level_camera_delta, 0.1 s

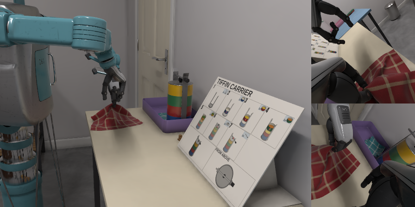R -172 299 1147, -21 97 -16, 77 26 58, 30, tips 15 15 124, 15 78 125, 6 43 74. L -186 375 1314, 0 100 1, -37 -1 93, 0, tips 16 -40 123, 19 -54 124, 7 -45 63. Base. Camera 1232, 0 27 96, 100 -2 0

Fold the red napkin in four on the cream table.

R500500500500500500501t500500500i500500500m500500500 L500500500t501485494i501514494m500501501 B500500500
